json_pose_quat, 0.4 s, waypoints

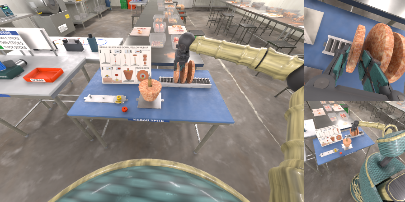R 889 -101 888, 46 2 -89, 5 -100 0, 33. Base. Head 6 47. Camera 130 8 1317, 68 7 -73, 11 -99 0
{"arm": {"position": [0.889, -0.101, 0.888], "rotation": [0.003, -0.972, -0.024, -0.236], "gripper": 0.033}, "base": [0.000, 0.000, 0.000], "head": [0.108, 0.817]}

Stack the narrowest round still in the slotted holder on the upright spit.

{"arm": {"position": [0.896, -0.100, 0.875], "rotation": [0.005, -0.971, -0.023, -0.237]}, "head": [0.123, 0.817]}
